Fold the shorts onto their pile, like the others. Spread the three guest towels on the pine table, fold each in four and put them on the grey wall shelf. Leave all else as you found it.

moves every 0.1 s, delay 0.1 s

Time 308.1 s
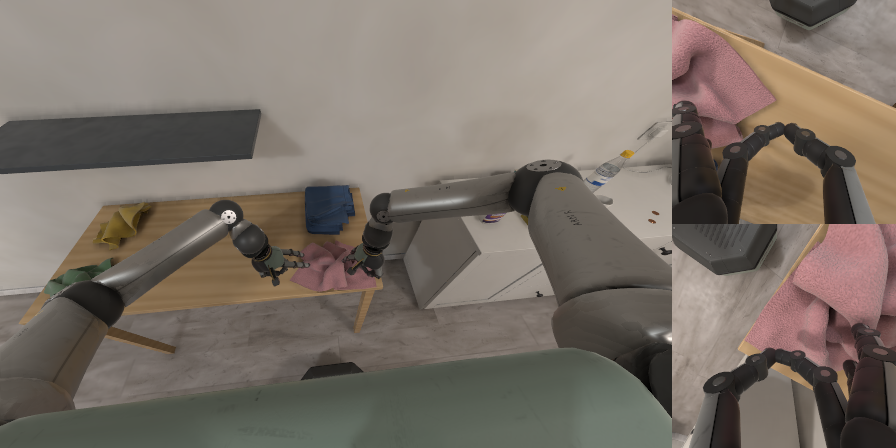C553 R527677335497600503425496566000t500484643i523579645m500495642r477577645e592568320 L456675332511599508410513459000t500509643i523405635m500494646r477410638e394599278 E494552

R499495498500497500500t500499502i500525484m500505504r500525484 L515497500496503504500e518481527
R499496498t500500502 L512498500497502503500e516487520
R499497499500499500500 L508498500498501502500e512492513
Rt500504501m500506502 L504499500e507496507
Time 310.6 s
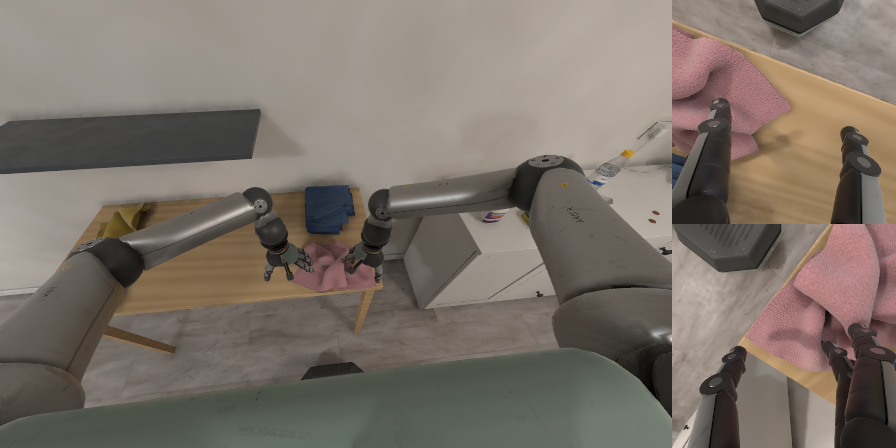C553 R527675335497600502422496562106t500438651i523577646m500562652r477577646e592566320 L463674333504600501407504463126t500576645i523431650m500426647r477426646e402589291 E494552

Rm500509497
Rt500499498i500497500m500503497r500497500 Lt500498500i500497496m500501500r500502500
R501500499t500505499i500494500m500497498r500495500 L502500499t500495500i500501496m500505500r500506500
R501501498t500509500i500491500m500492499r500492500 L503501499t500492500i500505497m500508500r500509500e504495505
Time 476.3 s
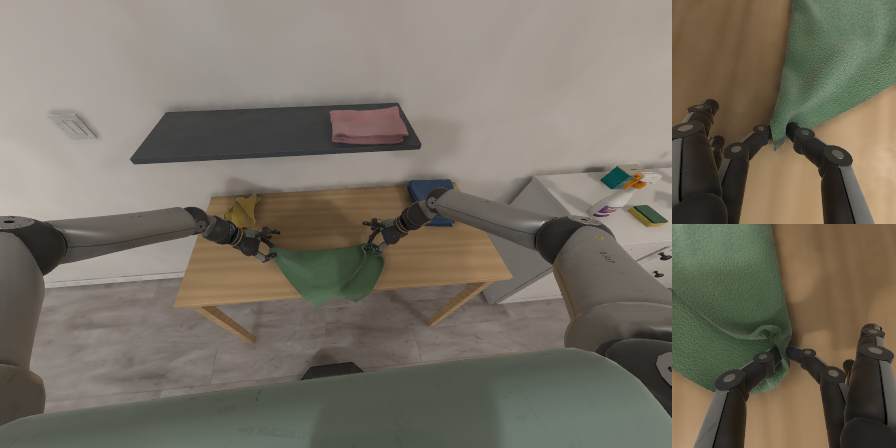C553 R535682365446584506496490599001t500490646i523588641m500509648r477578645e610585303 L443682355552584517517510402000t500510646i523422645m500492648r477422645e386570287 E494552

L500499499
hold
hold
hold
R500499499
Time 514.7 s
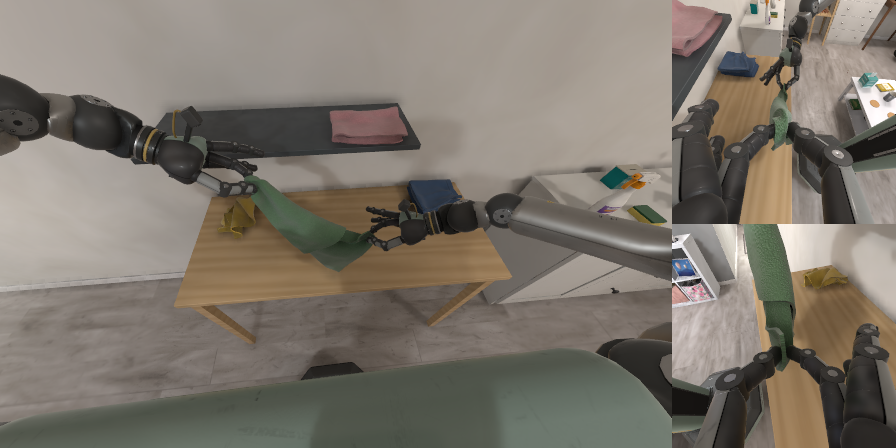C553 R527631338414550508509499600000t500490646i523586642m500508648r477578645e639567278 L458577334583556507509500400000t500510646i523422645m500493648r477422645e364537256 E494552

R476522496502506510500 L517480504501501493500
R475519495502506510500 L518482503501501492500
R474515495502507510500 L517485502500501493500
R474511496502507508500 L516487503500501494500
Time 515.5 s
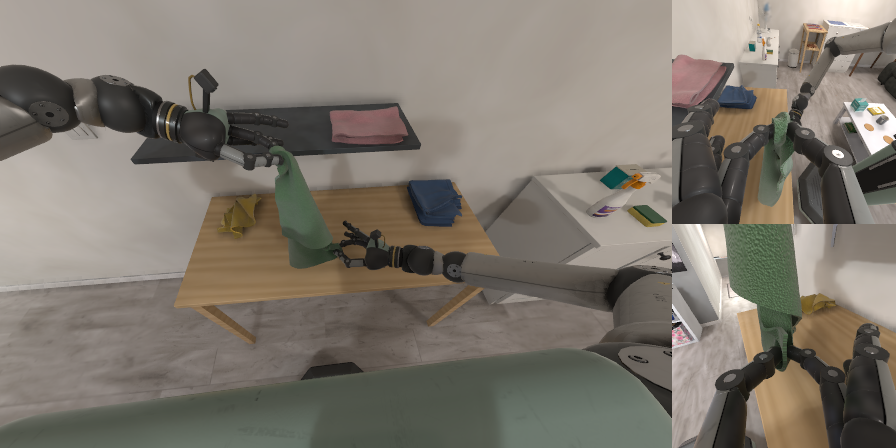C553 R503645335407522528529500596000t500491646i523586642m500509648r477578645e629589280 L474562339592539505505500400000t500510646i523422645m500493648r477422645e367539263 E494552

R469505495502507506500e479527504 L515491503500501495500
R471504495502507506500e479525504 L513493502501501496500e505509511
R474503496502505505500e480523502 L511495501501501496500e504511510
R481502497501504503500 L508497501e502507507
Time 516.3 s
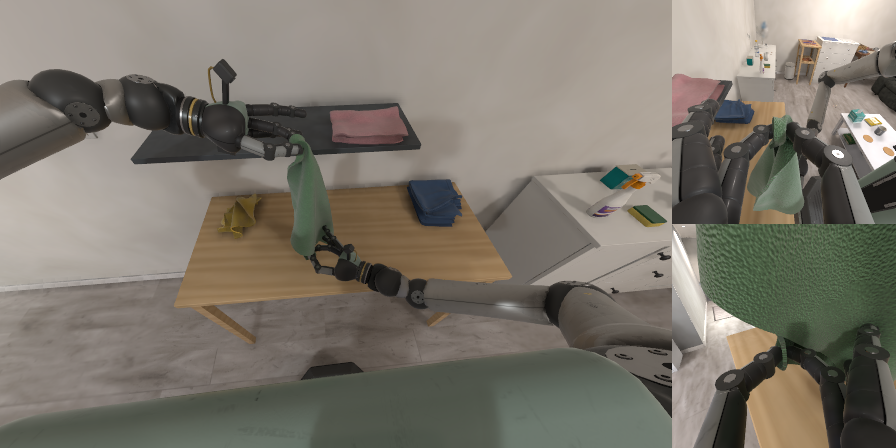C553 R485647333409509541541500591000t500491645i523586642m500509648r477578645e616606281 L483559341595531503503500400000t500510646i523422645m500493648r477422645e370544270 E494552

hold
hold
hold
hold
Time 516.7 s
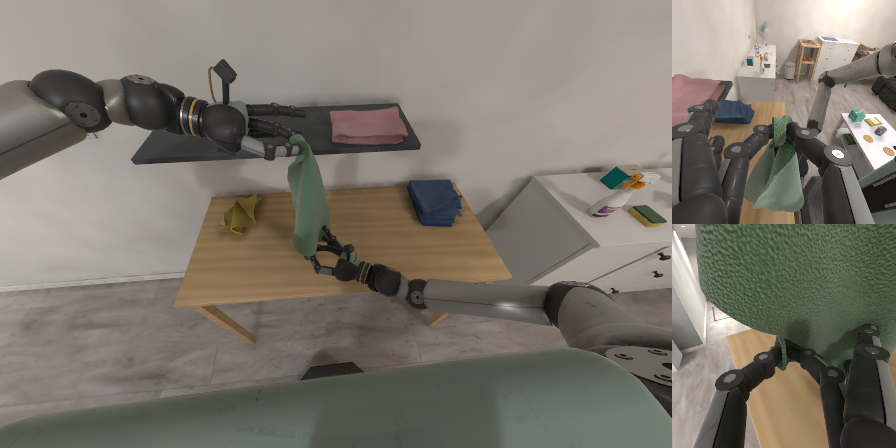C553 R485647333409509541541500591000t500491645i523586642m500509648r477578645e615606281 L483559341595531503503500400000t500510646i523422645m500493648r477422645e370544270 E494552

hold
hold
hold
hold
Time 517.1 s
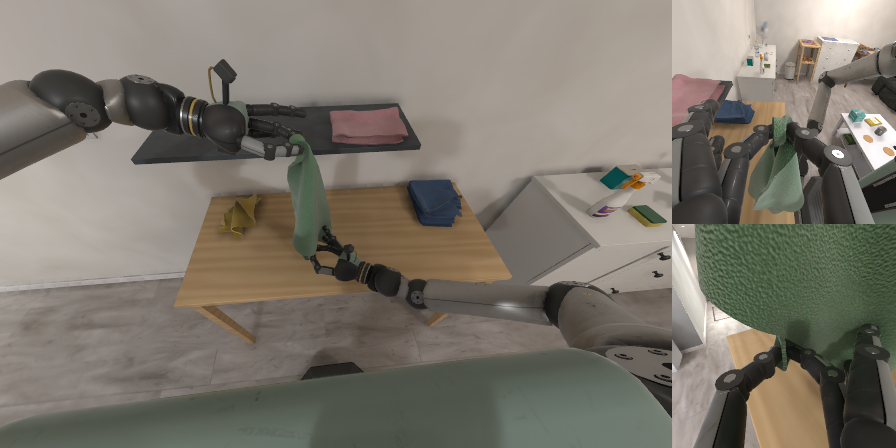C553 R485647333409509541541500591000t500491645i523586642m500509648r477578645e615606281 L483559341595531503503500400000t500510646i523422645m500493648r477422645e370544270 E494552

hold
hold
hold
hold
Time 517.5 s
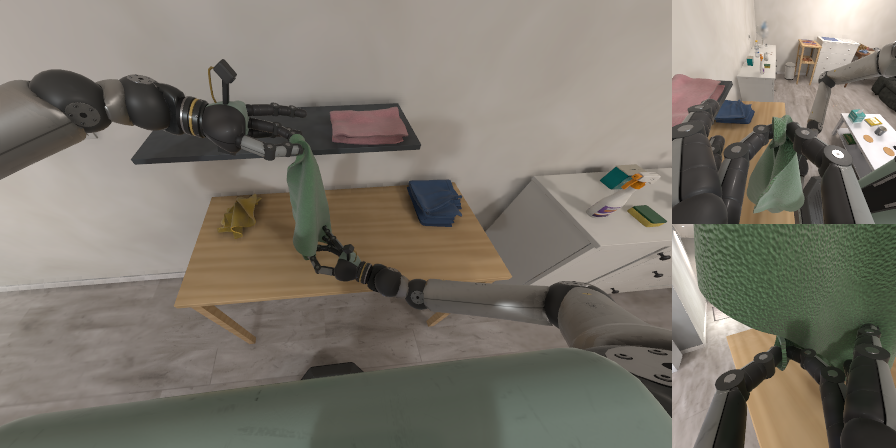C553 R485647333409509541541500591000t500491645i523586642m500509648r477578645e615606281 L483559341595531503503500400000t500510646i523422645m500493648r477422645e370544270 E494552

hold
hold
hold
hold
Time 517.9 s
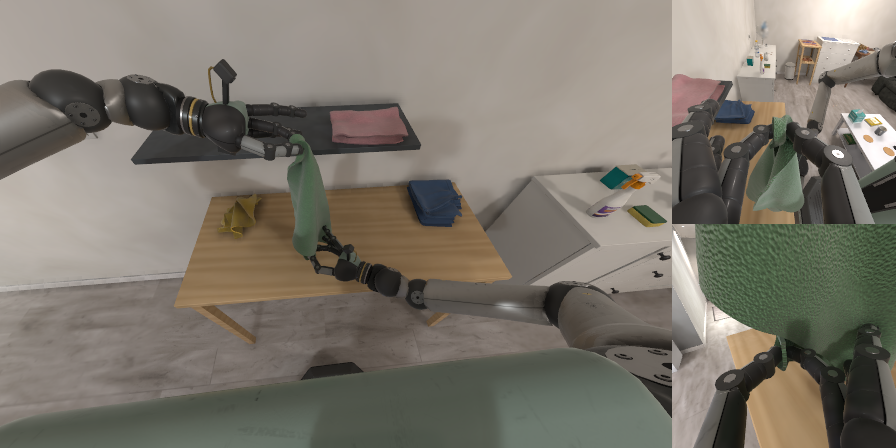C553 R485647333409509541541500591000t500491645i523586642m500509648r477578645e615606281 L483559341595531503503500400000t500510646i523422645m500493648r477422645e370544270 E494552

hold
hold
hold
hold
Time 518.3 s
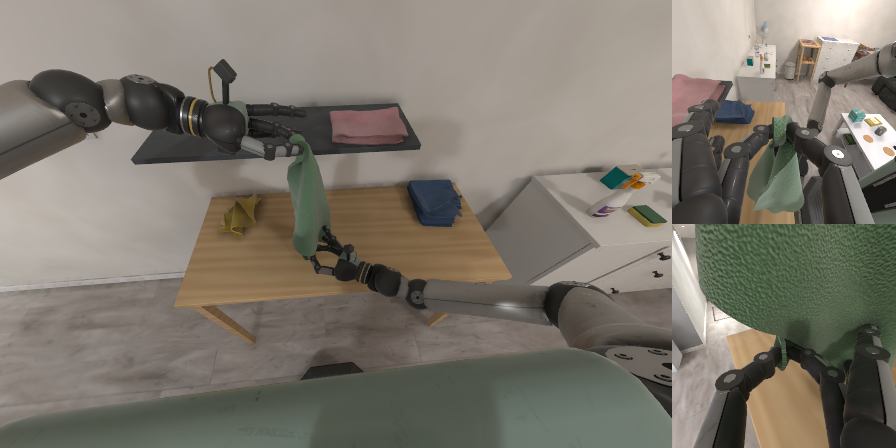C553 R485647333409509541541500591000t500491645i523586642m500509648r477578645e615606281 L483559341595531503503500400000t500510646i523422645m500493648r477422645e370544270 E494552

hold
hold
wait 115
Rt500524486i500504497m500461473r500501499
Rt500510493m500478486r500511494
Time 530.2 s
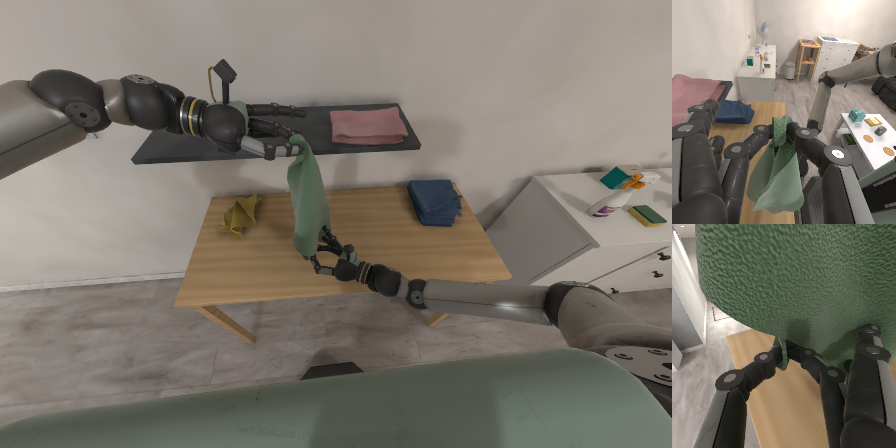C553 R485647333409509541541500591000t500491645i523587642m500509648r477578645e615606281 L483559341595531503503500400000t500510646i523422645m500493648r477422645e370544270 E494552

Rt500492499i500511492m500503496r500518489
Rt500484500i500517486m500513498r500518488
Rt500482501i500516487m500515499r500513491
Ri500510491r500509493
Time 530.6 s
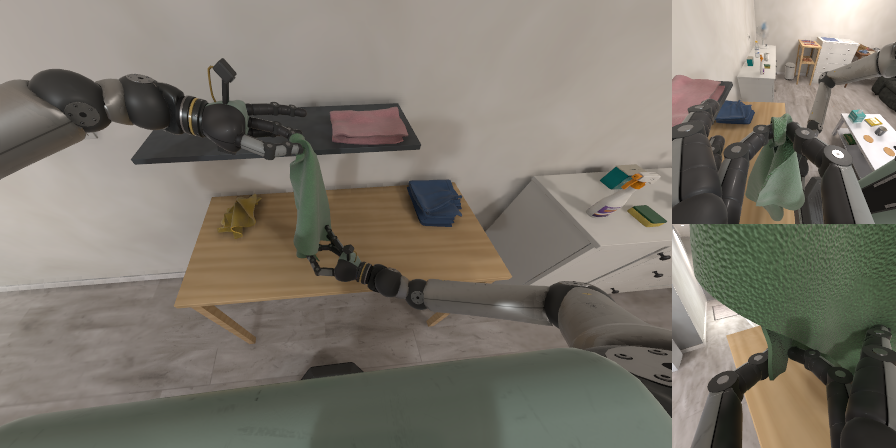C553 R485648333409509541541500591013t500483644i523595635m500515646r477595635e615606281 L483559341595531503503500400000t500510646i523422645m500493648r477422645e370544270 E494552

Rt500494501i500507494m500506501
Rt500499500i500504496m500501500r500504497
Ri500503497
Rt500505498i500500499m500493498r500499501
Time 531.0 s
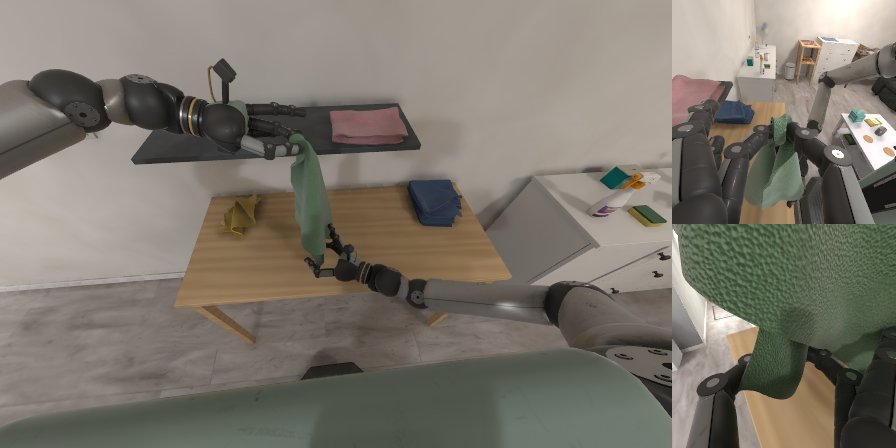C553 R485648333409509541541500591031t500474645i523602630m500524646r477602629e615606281 L483559341595531503503500400000t500510646i523422645m500493648r477422645e370544270 E494552

Rt500508498i500494505m500488497r500495504
Rt500509497m500487496r500493506
Rt500506499i500494505m500493498r500494505
Rt500503500i500494505m500499500r500494505
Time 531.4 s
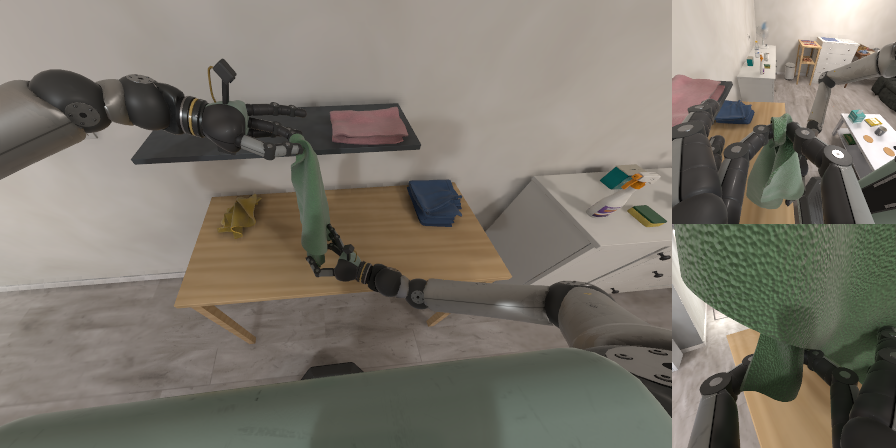C553 R485648333409509541541500591013t500481643i523597634m500512643r477598633e615606281 L483559341595531503503500400000t500510646i523422645m500493648r477422645e370544270 E494552

Rt500500501i500493505m500503502r500494505
R501500501i500493504r500497502
Rt500499501i500498501m500503502r500501499
Rr500504497
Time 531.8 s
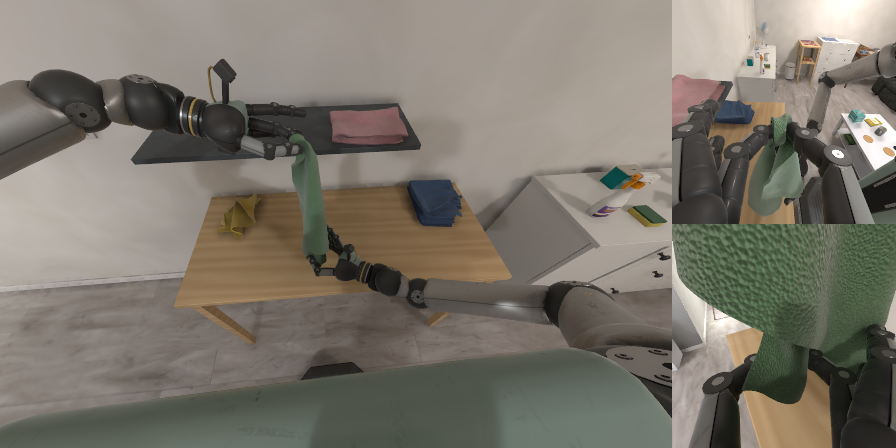C553 R485648334409509541541500591014t500482643i523589639m500514645r477591639e615606281 L483559341595531503503500400000t500510646i523422645m500493648r477422645e370544270 E494552

Rt500499501i500505497m500502501r500507495
Ri500505497r500507494
Ri500506496r500506495
hold
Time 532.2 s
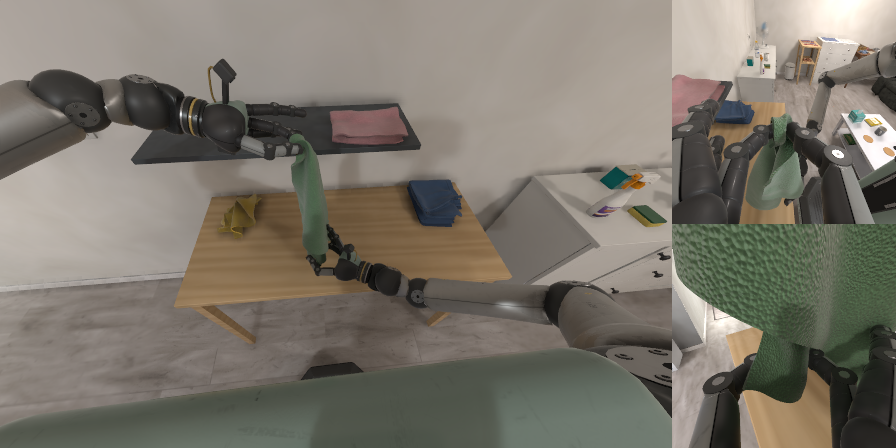C553 R485648334409509541541500591017t500481644i523594636m500516646r477596635e615606281 L483559341595531503503500400000t500510646i523422645m500493648r477422645e370544270 E494552

Ri500503497m500501500r500501499
R503499497500500501500t500493501i500503497m500508501r500501499
R507500495t500481501i500504496m500520501r500502498
R512501494t500473501i500505496m500527501r500504497 L500498497
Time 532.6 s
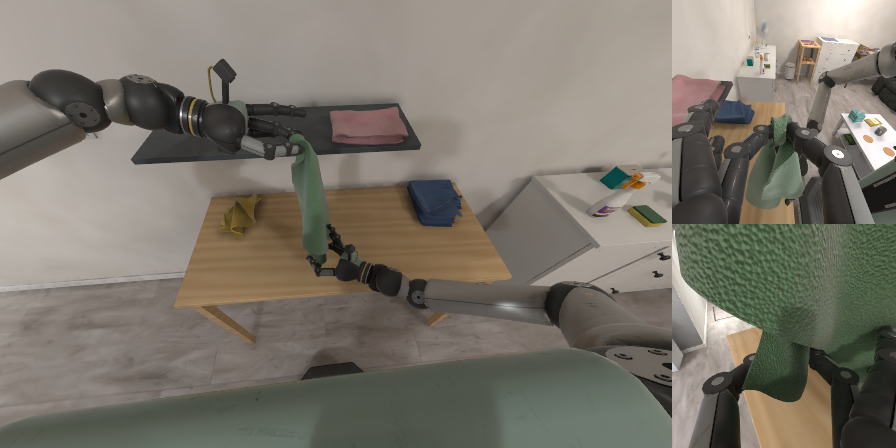C553 R486648333409509541541500591023t500479645i523598633m500520646r477599632e616606281 L483559341595531503503500400000t500510646i523422645m500493648r477422645e370544270 E494552

R517501492501500501500t500477500i500504497m500523500 L500497497
R520501490r500502498 L500496497
R521503489501500502500 L500495496500500499500e499505500
R522503489m500502500 L500493495e499507500
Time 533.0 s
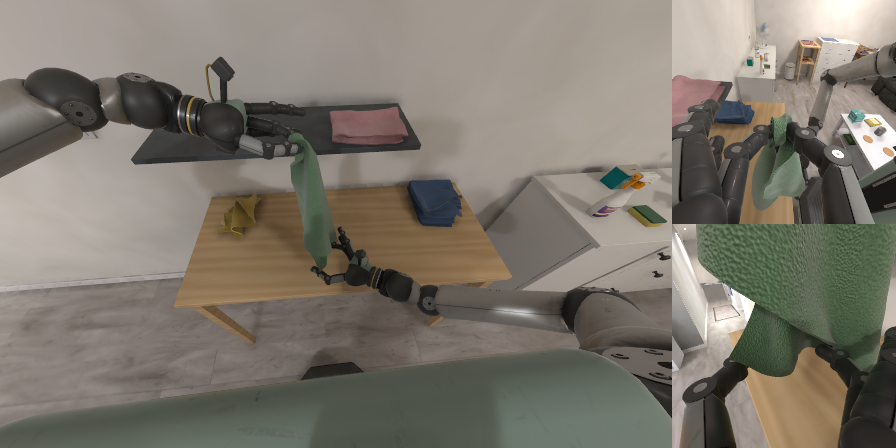C553 R493649330409507541541500591071t500455645i523603629m500544647r477602630e620604277 L482558340595530503503500400000t500510646i523422645m500493648r477422645e370543270 E494552

R522504489501500502500 L499493496e500505501
R522504490 L499492496501500499500e500505500
R521505490501499502500 L498493495e500506499
R521505490501499503500 L498491495500501499500e500505501
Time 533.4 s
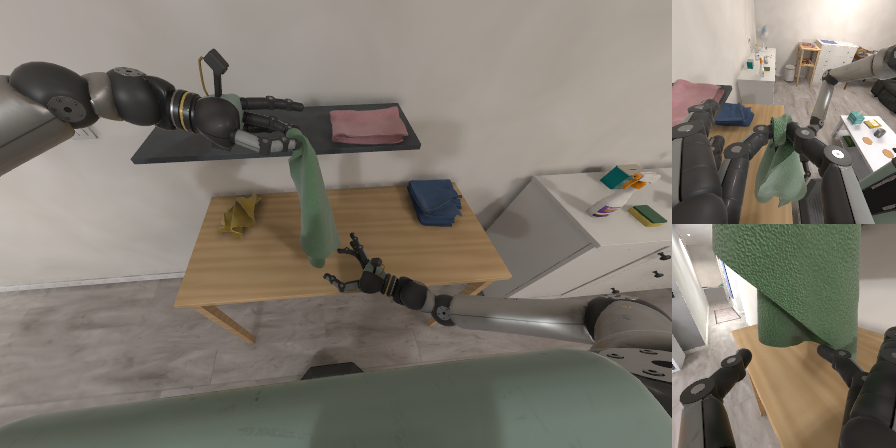C553 R503650326409505541541500591074t500453645i523603629m500546647r477602629e625601273 L482555339596529503504500400000t500510646i523422645m500493648r477422645e369546269 E494552

R521505490502498504500 L498490495500501499500e499506502
R522507490502497504500 L498488494500501498500e500508501
R522508491502497505500 L497487493500501498500e500508500
R521509491502497505500 L496485493500501498500e500509501
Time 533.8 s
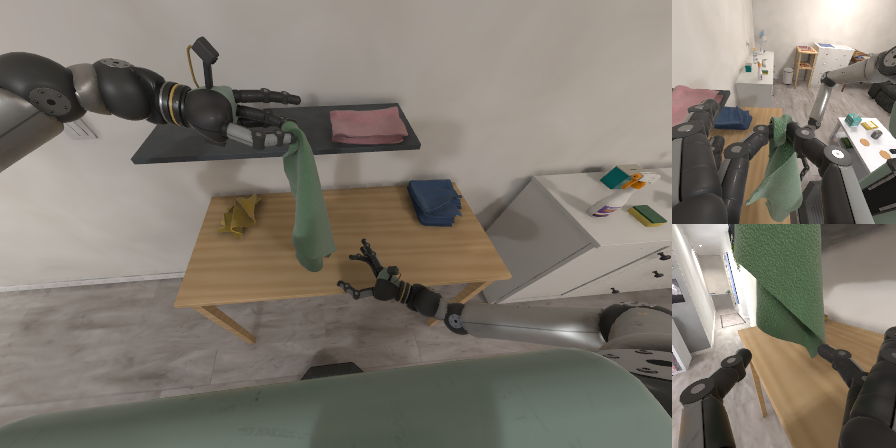C553 R513653322407498538538500593074t500453645i523603629m500546647r477602629e629599269 L481550337596527502502500400000t500510646i523422645m500493648r477422645e369549269 E494552

R520509492502497505500 L496484493500501498500e500508502
R519508493502498505500 L496485493e502508502
R516507493502498504500 L497486493500501499500e501506504
R512506494501498503500 L497489494500502499500e503506504
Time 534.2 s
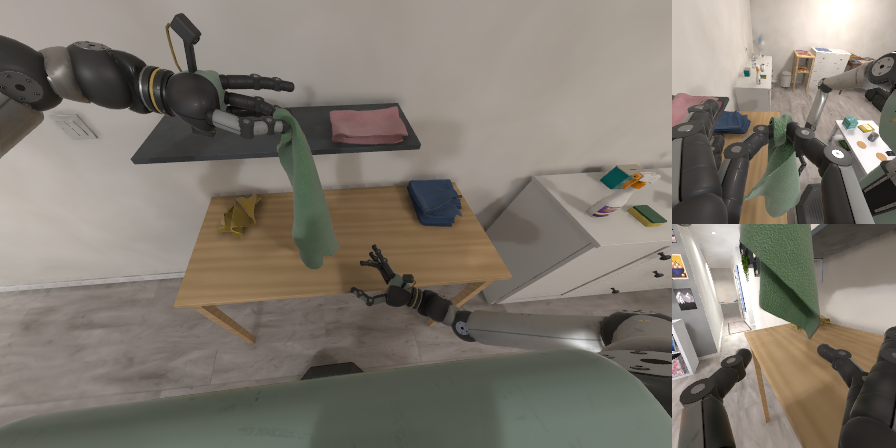C553 R521657319406491534534500594074t500453645i523603629m500546647r477602629e629600266 L479544334597525501501500400000t500510646i523422645m500493648r477422645e369552269 E494552

R508504496501499502500 L498492496e503504504
L499496497
R501500499
L500499498
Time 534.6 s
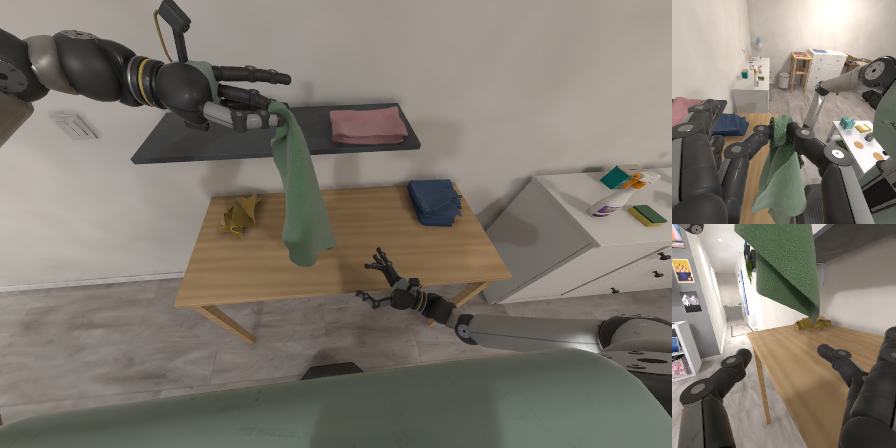C553 R524659318406488532533500594074t500453645i523603629m500546647r477602629e628601265 L478541333597524500500500400000t500510646i523422645m500493648r477422645e369554270 E494552

hold
hold
hold
L500499499
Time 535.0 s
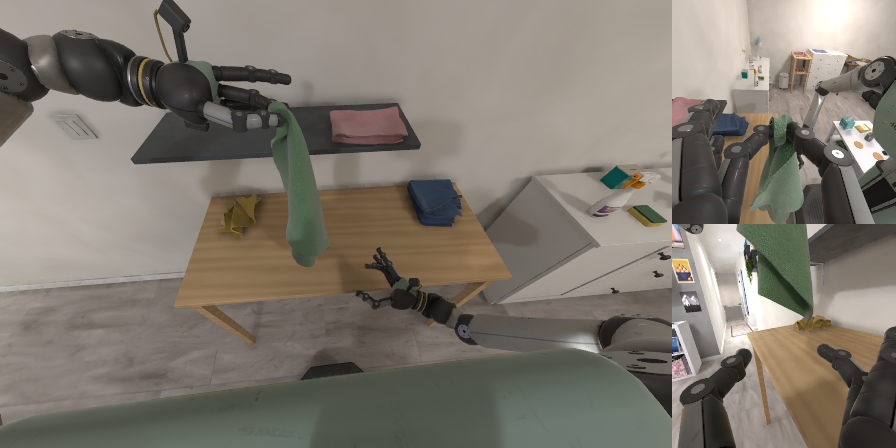C553 R525659318406488533533500594074t500453645i523603629m500546647r477602629e629601265 L478541333597524500500500400000t500510646i523422645m500493648r477422645e369554270 E494552

L501500500
hold
hold
hold
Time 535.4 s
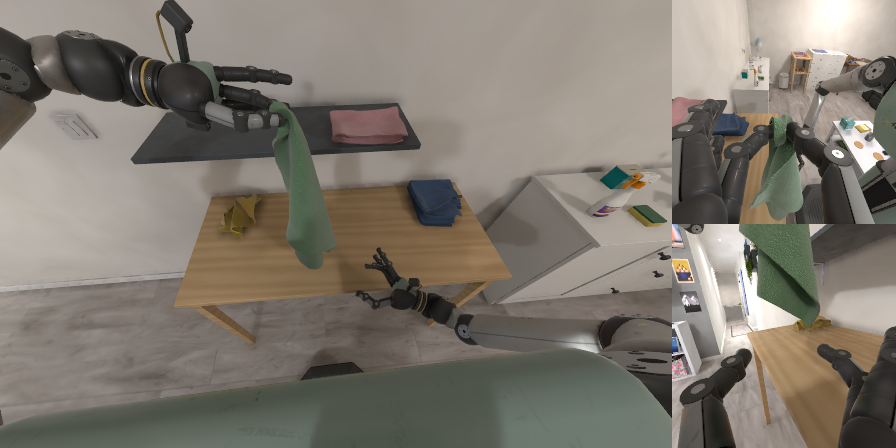C553 R524659318406488533533500594074t500453645i523603629m500546647r477602629e629601265 L479541334597524499500500400000t500510646i523422645m500493648r477422645e370554270 E494552

hold
hold
hold
hold
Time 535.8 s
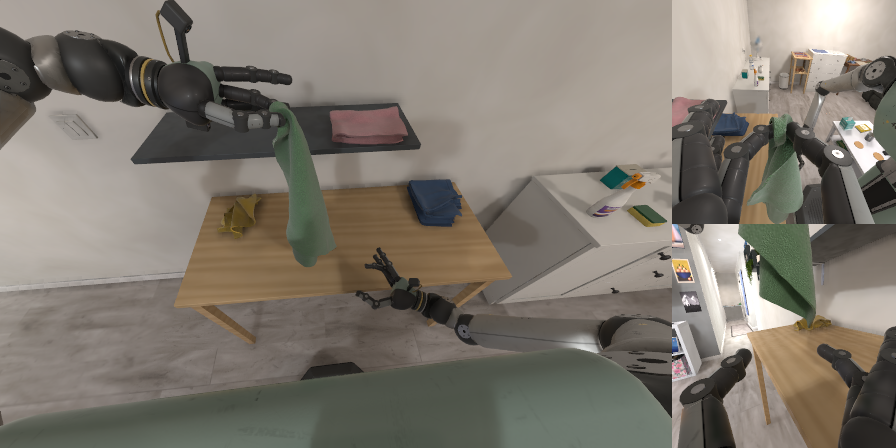C553 R524659318406488533533500594074t500453645i523603629m500546647r477602629e629601265 L479541334597524500500500400000t500510646i523422645m500493648r477422645e370554270 E494552

hold
hold
hold
hold
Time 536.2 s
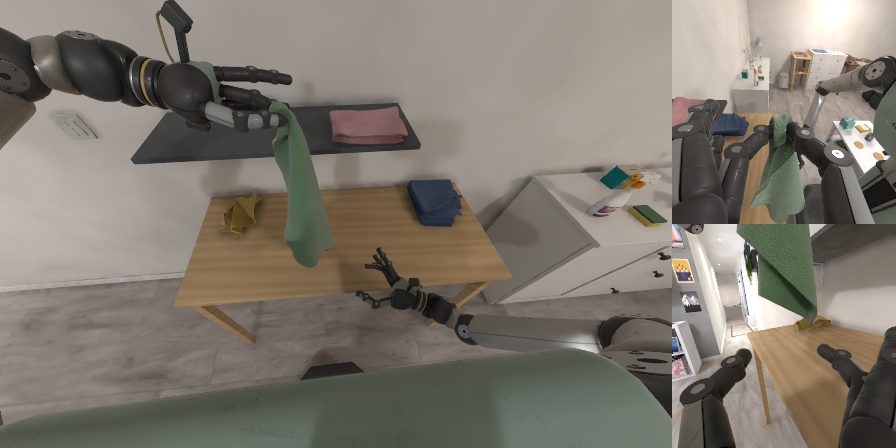C553 R524659318406488533533500594074t500453645i523603629m500546647r477602629e629601265 L479541334597524500500500400000t500510646i523422645m500493648r477422645e370554270 E494552

hold
hold
hold
hold
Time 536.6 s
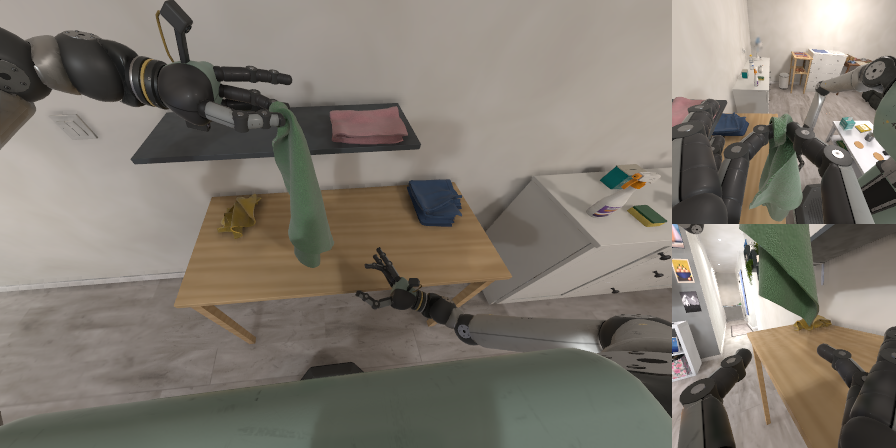C553 R524659318406488533533500594074t500453645i523603629m500546647r477602629e629601265 L479541334597524500500500400000t500510646i523422645m500493648r477422645e370554270 E494552

hold
hold
hold
hold
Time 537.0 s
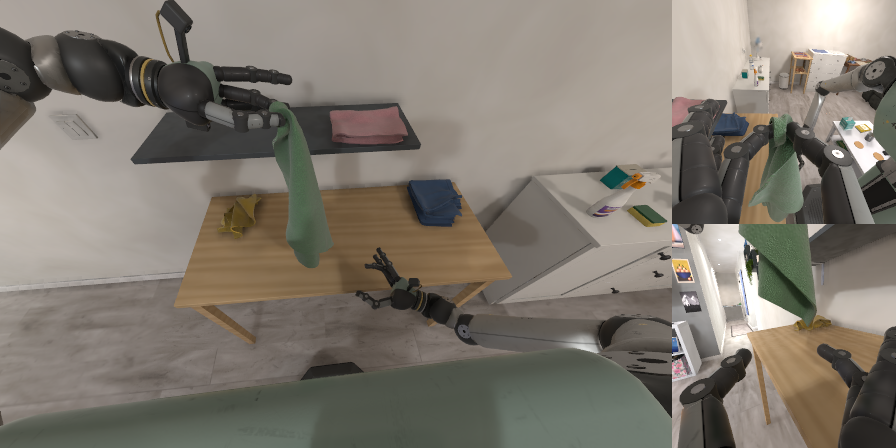C553 R524659318406488533533500594074t500453645i523603629m500546647r477602629e629601265 L479541334597524500500500400000t500510646i523422645m500493648r477422645e370554270 E494552

hold
hold
hold
hold
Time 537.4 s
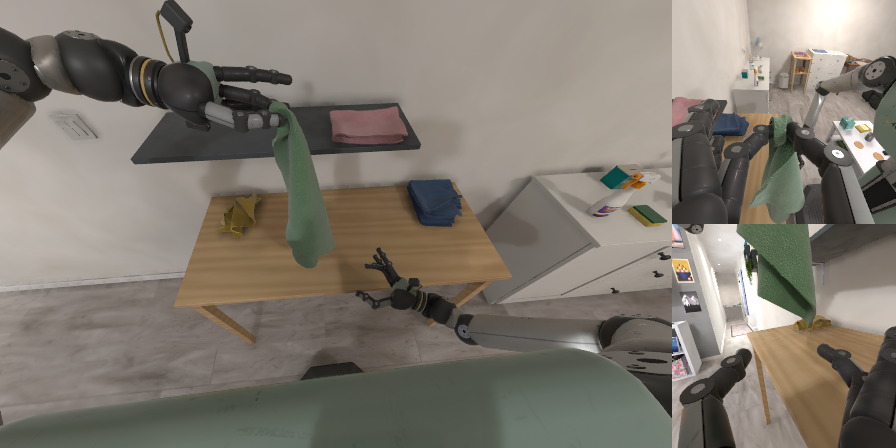C553 R524659318406488533533500594074t500453645i523603629m500546647r477602629e629601265 L479541334597524500500500400000t500510646i523422645m500493648r477422645e370554270 E494552

hold
hold
hold
hold
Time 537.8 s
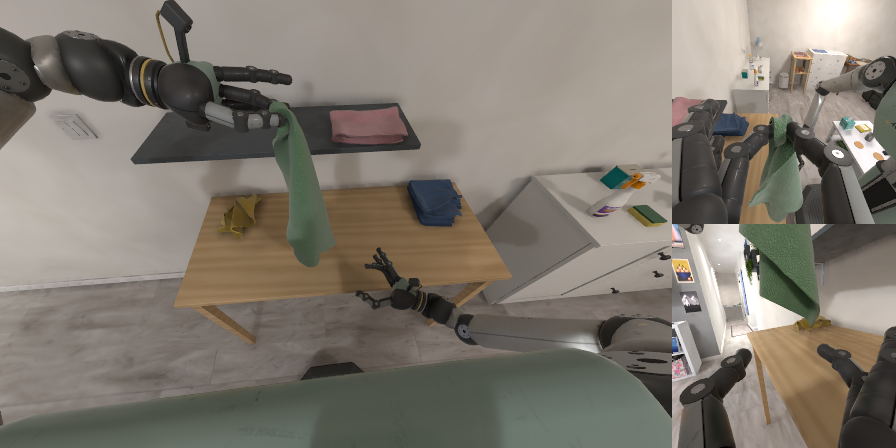C553 R524659318406488533533500594074t500453645i523603629m500546647r477602629e629601265 L479541334597524500500500400000t500510646i523422645m500493648r477422645e370554270 E494552

hold
hold
hold
hold
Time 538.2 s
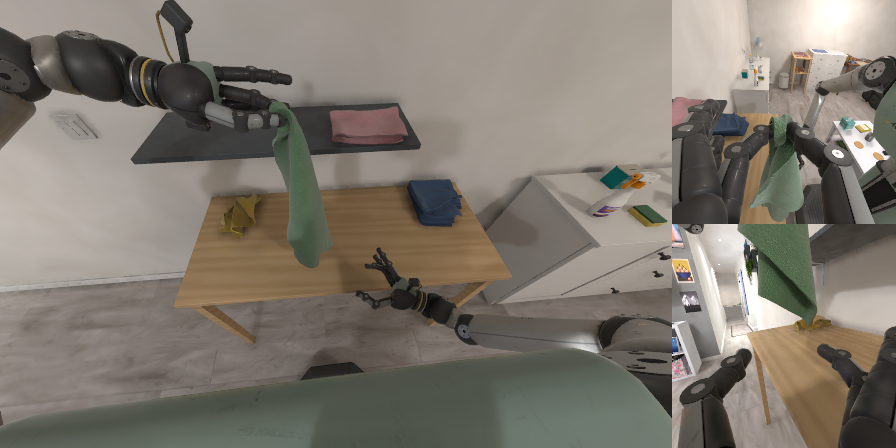C553 R524659318406488533533500594074t500453645i523603629m500546647r477602629e629601265 L479541334597524500500500400000t500510646i523422645m500493648r477422645e370554270 E494552

hold
hold
hold
hold
hold
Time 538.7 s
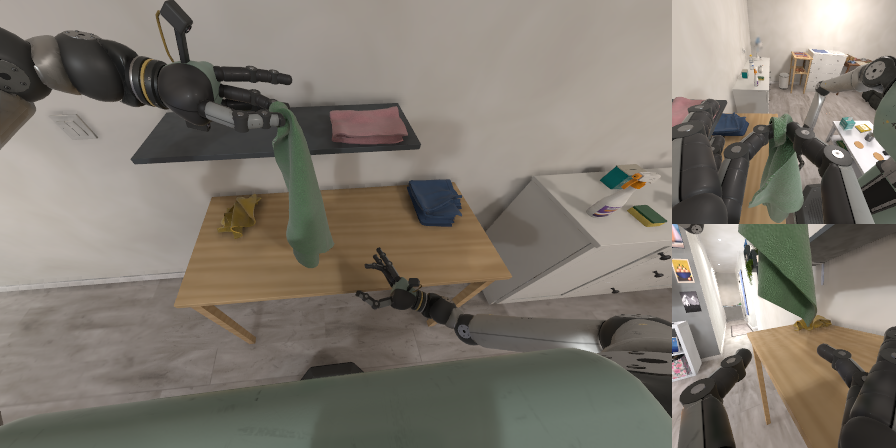C553 R524659318406488533533500594074t500453645i523603629m500546647r477602629e629601265 L479541334597524500500500400000t500510646i523422645m500493648r477422645e370554270 E494552

hold
hold
hold
hold
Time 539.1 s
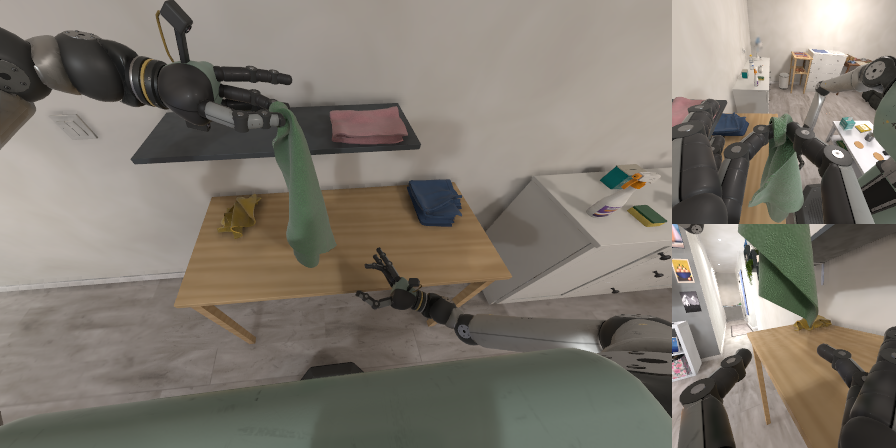C553 R524659318406488533533500594074t500453645i523603629m500546647r477602629e629601265 L479541334597524500500500400000t500510646i523422645m500493648r477422645e370554270 E494552

hold
hold
hold
hold
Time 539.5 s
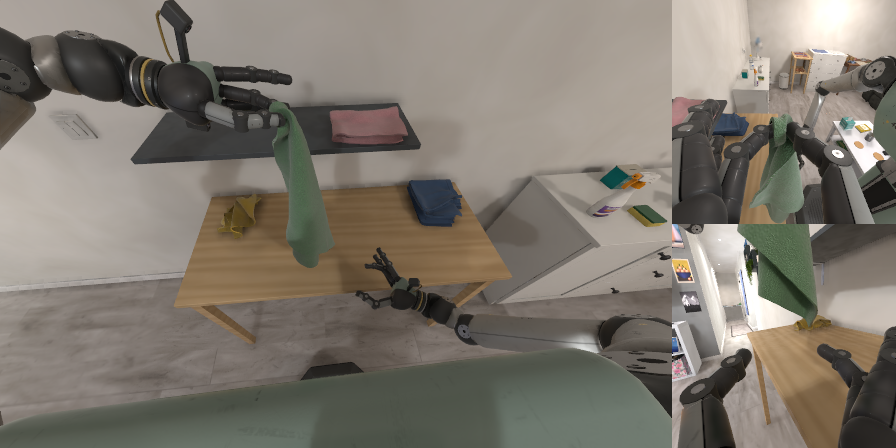C553 R524659318406488533533500594074t500453645i523603629m500546647r477602629e629601265 L479541334597524500500500400000t500510646i523422645m500493648r477422645e370554270 E494552

hold
hold
hold
hold
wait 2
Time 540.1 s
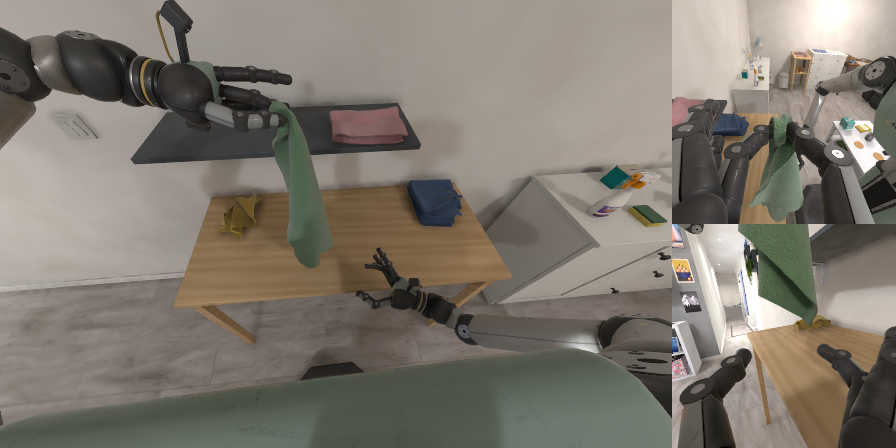C553 R524659318406488533533500594074t500453645i523603629m500546647r477602629e629601265 L479541334597524500500500400000t500510646i523422645m500493648r477422645e370554270 E494552

hold
hold
hold
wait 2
R500499503500498500500
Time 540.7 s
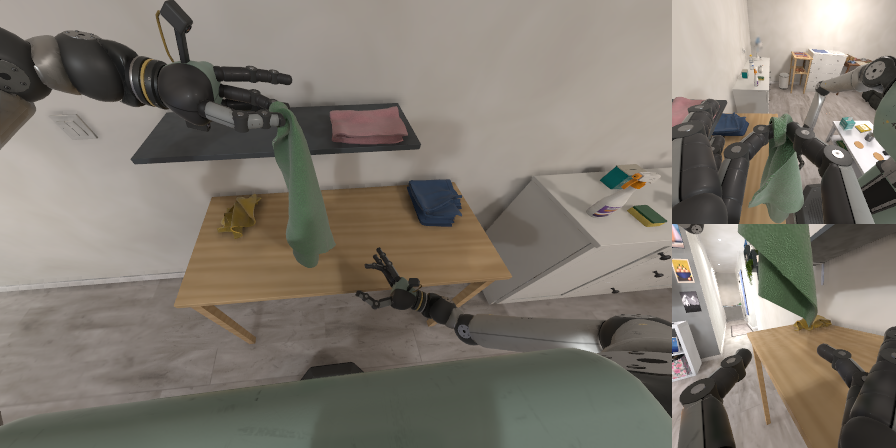C553 R524659318406488533533500594074t500453645i523603629m500546647r477602629e629601265 L479541334597524500500500400000t500510646i523422645m500493648r477422645e370554270 E494552

R500499508500496500500
R500498513500494500500
R500497517500493500500
R500497520500491499500
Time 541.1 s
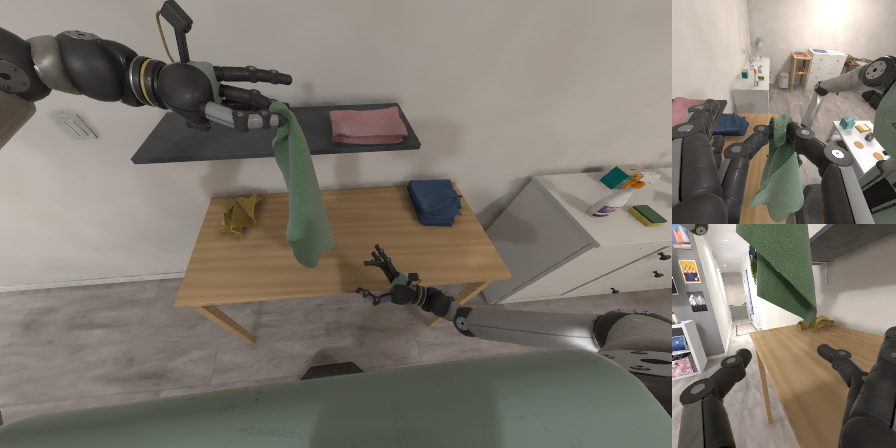C553 R524659321405488527528500596074t500453645i523603629m500546647r477602629e628601268 L479541334597524500500500400000t500510646i523422645m500493648r477422645e370554270 E494552

R500497523500489499500
R501497525500489499500
R500497525500489499500
R500497524500489499500
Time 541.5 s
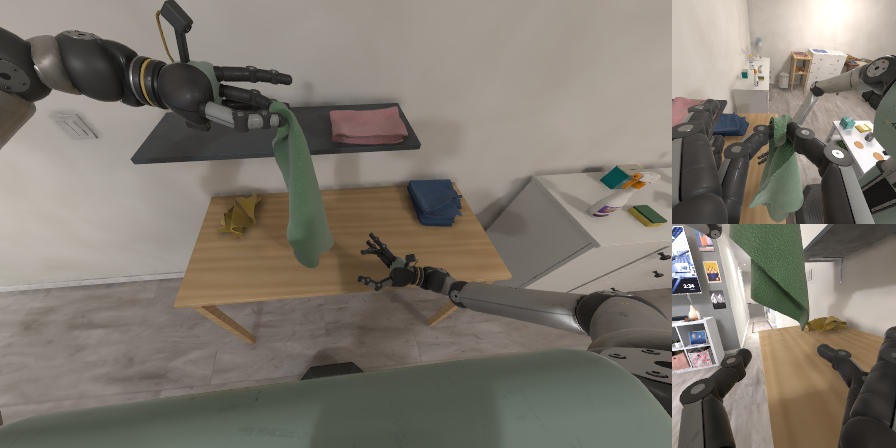C553 R524658330402489515515500599074t500453645i523603629m500546647r477602629e624601276 L479541334597524500500500400000t500510646i523422645m500493648r477422645e370554270 E494552

R500497523500490499500
R500496522500491499500
R500497518500492499500
R500498513500493499500
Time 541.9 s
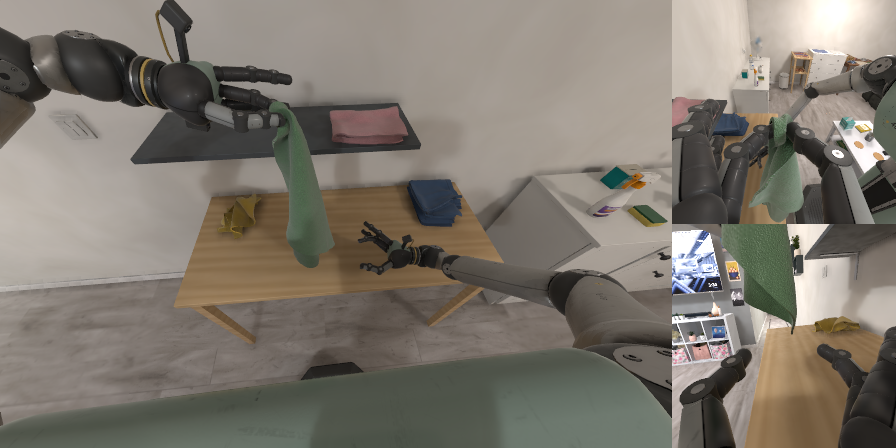C553 R524657340401490499499500600074t500453645i523603629m500546647r477602629e616601286 L479541333597524500500500400000t500510646i523422645m500493648r477422645e370554270 E494552

R500498509500495499500
R500498504
R500499500
hold
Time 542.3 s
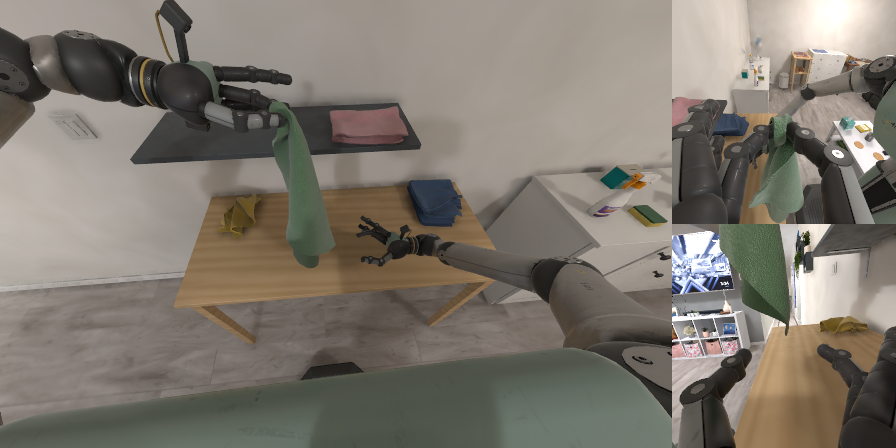C553 R524656346401491490490500599074t500453645i523603629m500546647r477602629e612601291 L479541333597524500500500400000t500510646i523422645m500493648r477422645e370554269 E494552

hold
hold
hold
hold
hold
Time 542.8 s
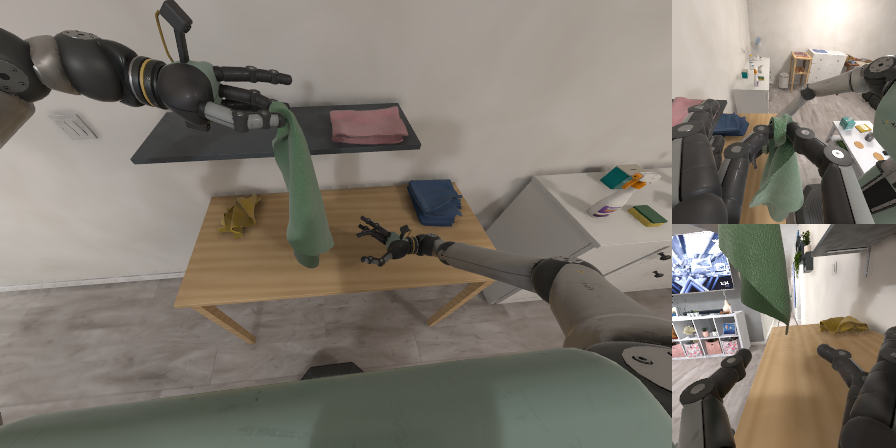C553 R524656346401491490490500599074t500453645i523603629m500546647r477602629e612601291 L479541333597524500500500400000t500510646i523422645m500493648r477422645e370554270 E494552

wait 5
R496499499t500502500m500498500
R491499498t500505500m500495500
R486498498
R482497498m500495500
R478496498t500500499m500499500
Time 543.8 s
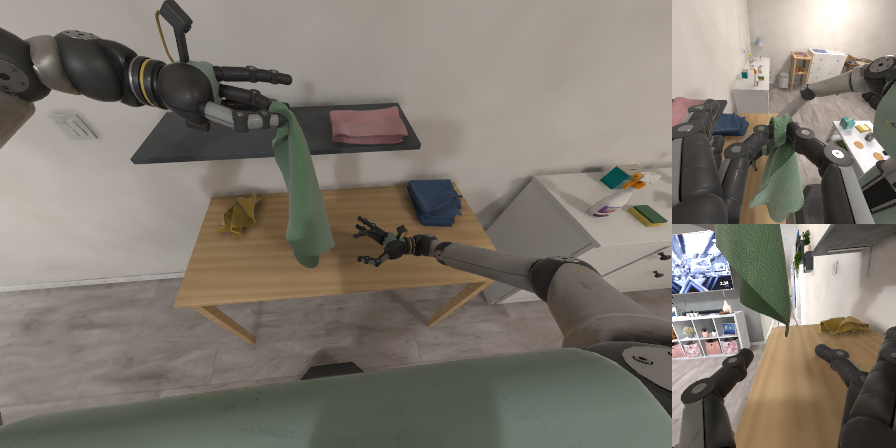C553 R521656345401491490490500599068t500456645i523603629m500542647r477602629e611601292 L479541333597524500500500400000t500510646i523422645m500493648r477422645e370554270 E494552

R476496498t500507499i500498502m500489499r500498502
R475497497t500501500i500499500m500499500r500501500
R474497497t500504500m500494499r500500501
R475497498t500500501i500501499m500503500e488501509
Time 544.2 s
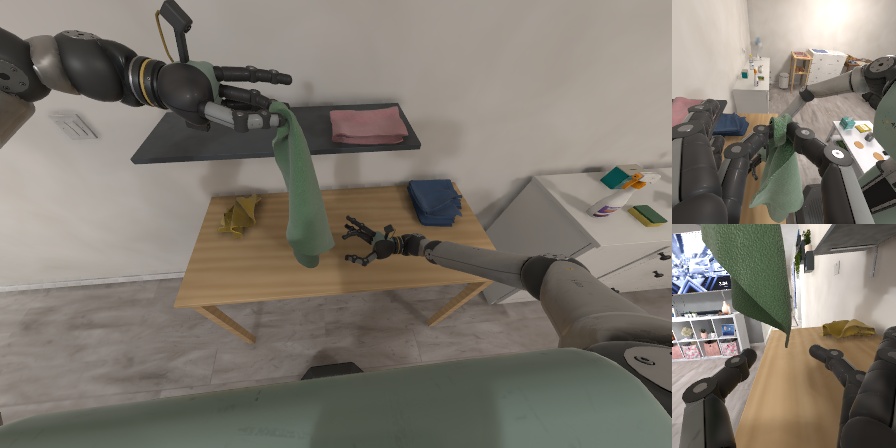C553 R512655345401491490490500599059t500459645i523602630m500537646r477602629e608602293 L479541333597524500500500400000t500510646i523422645m500493648r477422645e370554270 E494552

R475496497i500504496m500502500
R478496498i500504496r500501499
R481497498i500504497r500501499
R486498498i500502498
